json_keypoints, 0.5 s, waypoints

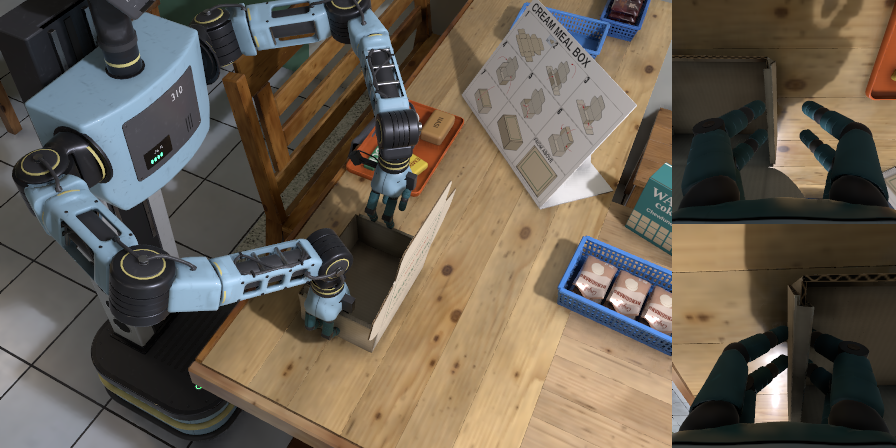R 513 -90 30, 0 0 -100, 1 100 0, 3, tips 19 -1 128, 19 19 129, -19 19 129, -19 -1 128. L 512 168 108, 0 0 -100, 1 100 0, 37, tips 19 26 131, 19 -27 131, -19 -27 131, -19 26 131. Base. Camera 850 -695 1139, -30 57 -76, 88 48 1
{"right": {"points": [512.5, -89.4, 150.0, 512.7, -101.1, 30.0, 513.0, -78.2, 30.0], "thumb": [18.6, -0.5, 127.7], "index": [18.6, 18.6, 129.0], "middle": [-18.6, 18.6, 128.9], "ring": [-18.6, -0.6, 127.5]}, "left": {"points": [512.9, 167.4, 228.0, 512.8, 196.3, 108.1, 512.1, 139.1, 107.9], "thumb": [18.5, 26.3, 130.6], "index": [18.6, -27.1, 130.8], "middle": [-18.6, -26.9, 131.3], "ring": [-18.6, 26.5, 130.7]}, "base": [0.0, 0.0, 0.000]}

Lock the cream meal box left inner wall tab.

{"right": {"points": [512.5, -89.4, 144.2, 512.7, -99.8, 24.2, 512.9, -79.8, 24.1], "thumb": [18.6, 13.6, 118.7], "index": [18.6, -8.8, 114.9], "middle": [-18.6, -8.3, 115.0], "ring": [-18.6, 22.0, 111.9]}, "left": {"points": [510.1, 175.0, 209.1, 510.0, 204.2, 89.2, 509.3, 146.6, 89.0], "thumb": [18.5, 26.5, 130.7], "index": [18.6, -27.4, 130.8], "middle": [-18.6, -26.3, 131.3], "ring": [-18.6, 26.6, 130.6]}}
